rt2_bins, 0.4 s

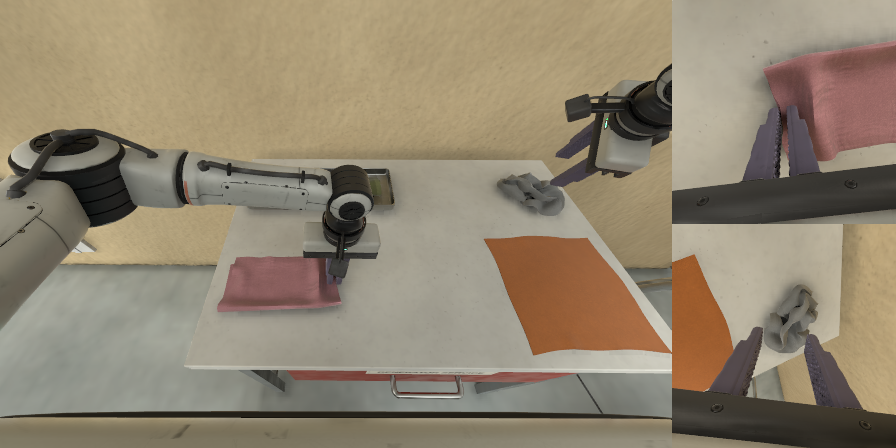R 553 -455 992, 44 -23 -87, 82 -28 49, 50. L 400 4 815, 0 8 -100, -4 100 8, 9. Base. Head 0 52. Camera 145 0 1328, 62 0 -79, 0 -100 0

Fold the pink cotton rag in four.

0 128 128 128 128 128 128 155 128 129 130 128 128 128 240 128 128 128 128 128
